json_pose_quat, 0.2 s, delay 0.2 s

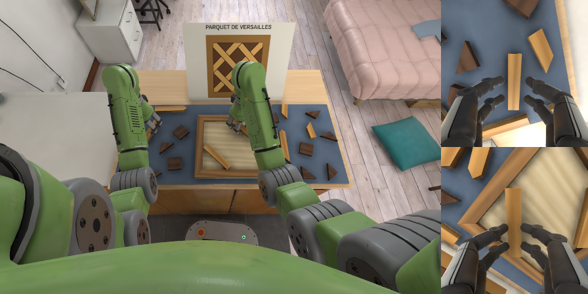R 518 -30 65, -1 0 -100, -77 63 0, 19, tips 18 -17 146, 18 18 146, -18 18 146, -18 -17 146. L 487 329 52, 0 0 -100, 29 96 0, 34, tips 18 25 147, 18 -25 147, -18 -25 147, -18 25 147. Base. Head 5 64. Camera 95 7 741, 43 4 -90, 9 -100 0
{"right": {"position": [0.518, -0.030, 0.065], "rotation": [0.002, 0.429, -0.903, -0.001], "gripper": 0.019, "thumb": [0.018, -0.017, 0.146], "index": [0.018, 0.018, 0.146], "middle": [-0.018, 0.018, 0.146], "ring": [-0.018, -0.017, 0.146]}, "left": {"position": [0.487, 0.329, 0.052], "rotation": [0.000, 0.148, 0.989, 0.000], "gripper": 0.034, "thumb": [0.018, 0.025, 0.147], "index": [0.018, -0.025, 0.147], "middle": [-0.018, -0.025, 0.147], "ring": [-0.018, 0.025, 0.147]}, "base": [0.000, 0.000, 0.000], "head": [0.095, 1.122]}

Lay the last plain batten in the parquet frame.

{"right": {"position": [0.519, -0.031, 0.064], "gripper": 0.004, "thumb": [0.018, -0.008, 0.143], "index": [0.018, 0.004, 0.141], "middle": [-0.018, 0.004, 0.141], "ring": [-0.018, -0.005, 0.141]}, "left": {"position": [0.488, 0.328, 0.050]}}
